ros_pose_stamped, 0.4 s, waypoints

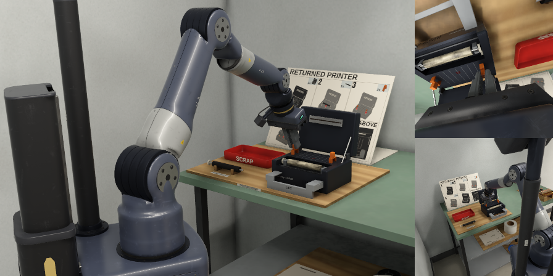R 574 331 115, 35 20 -91, -48 88 0, 9. Base. Camera -187 -1214 608, 29 92 -26, 95 -32 -5
pose: {position: {x: 0.5742, y: 0.3308, z: 0.1152}, orientation: {x: -0.241, y: 0.948, z: 0.053, w: 0.200}}
gripper: {position: 0.0088}
base: {forward: 0.0000, left: 0.0000, turn_left: 0.000}

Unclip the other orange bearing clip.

pose: {position: {x: 0.5751, y: 0.3308, z: 0.1120}, orientation: {x: -0.241, y: 0.948, z: 0.053, w: 0.201}}
gripper: {position: 0.0211}
base: {forward: -0.0001, left: 0.0000, turn_left: 0.000}
